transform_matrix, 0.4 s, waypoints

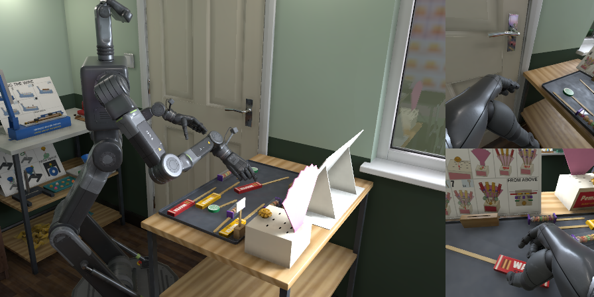R 551 -157 64, 55 20 -81, 34 -94 0, 32, tips 15 14 125, 15 79 125, 6 43 74, -10 40 66, -21 39 59. L 382 224 140, 41 -58 -71, -87 -49 -10, 96, tips 15 12 123, 21 -106 124, 4 -106 125, -13 -107 122, -28 -104 102. Base. Camera 60 -1696 789, 22 91 -35, 97 -23 2
right matrix: 0.760 0.340 0.555 0.551 0.277 -0.940 0.197 -0.157 0.589 0.004 -0.808 0.064; gripper: 0.032; thumb: 0.015 0.014 0.125; index: 0.015 0.079 0.125; middle: 0.006 0.043 0.074; ring: -0.010 0.040 0.066; little: -0.021 0.039 0.059
left matrix: 0.284 -0.867 0.409 0.382 -0.653 -0.487 -0.580 0.224 0.702 -0.102 -0.705 0.140; gripper: 0.096; thumb: 0.015 0.012 0.123; index: 0.021 -0.106 0.124; middle: 0.004 -0.106 0.125; ring: -0.013 -0.107 0.122; little: -0.028 -0.104 0.102
base: 0.000 0.000 0.000

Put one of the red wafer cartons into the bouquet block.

right matrix: 0.757 0.348 0.553 0.565 0.278 -0.938 0.208 -0.149 0.591 -0.004 -0.806 0.018; middle: 0.006 0.043 0.075
left matrix: 0.284 -0.867 0.409 0.382 -0.654 -0.487 -0.579 0.224 0.701 -0.103 -0.706 0.140
